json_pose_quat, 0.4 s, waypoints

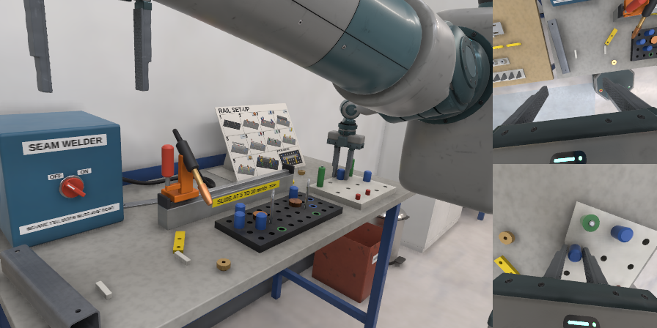R 541 -466 38, 0 0 -100, -99 -17 0, 36. L 419 509 399, 0 0 -100, 0 -100 0, 128. Base. Camera -98 726 444, 67 -69 -28, -71 -71 6
{"right": {"position": [0.541, -0.466, 0.038], "rotation": [0.000, -0.764, 0.645, 0.000], "gripper": 0.036}, "left": {"position": [0.419, 0.509, 0.399], "rotation": [0.000, 1.000, 0.000, -0.001], "gripper": 0.128}, "base": [0.000, 0.000, 0.000]}

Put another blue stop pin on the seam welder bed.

{"right": {"position": [0.541, -0.467, 0.049], "gripper": 0.000}, "left": {"position": [0.420, 0.509, 0.399]}}
